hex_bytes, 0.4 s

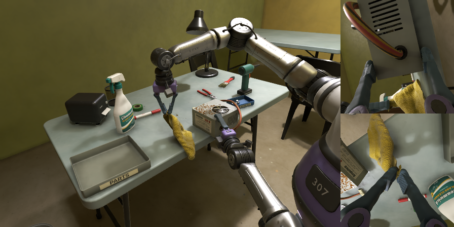R -41 411 776, 1 100 3, -100 0 8, 2. L 164 505 776, -18 1 98, 0 100 -1, 89. Camera 548, -3 48 88, 100 7 0

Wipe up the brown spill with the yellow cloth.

6EA71C50C7F584F511FFF800800800800800800343
